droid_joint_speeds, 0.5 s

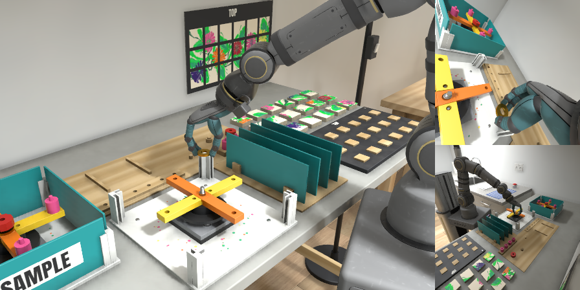R joints 8 2 13 122 -2 19 1, 482 48 104, 0 -2 -100, 100 10 0, 20, tips 13 23 104, 20 56 105, 5 54 105. Torso joints 525. Base. Camera 133 714 478, 39 -81 -43, -90 -43 0

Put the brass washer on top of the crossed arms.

[-0.15, -0.01, 0.24, 0.15, -0.62, -0.08, 0.84, 0.94, 0.000, 0.000, 0.000, 0.000, 0.000, 0.000, 0.000, 0.000, 0.000, 0.000, 0.000, 0.000, 0.000]
